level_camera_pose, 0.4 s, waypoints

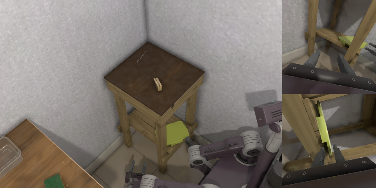R 169 1771 1050, -47 -1 88, 0 -100 -1, 29. L -144 1749 885, 16 31 94, 99 0 -17, 60. Camera 2053, -6 77 63, 100 8 0
R542943512453499588500400499029 L464937471516531594599500483060

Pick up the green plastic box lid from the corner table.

R539943517453499588500400499025
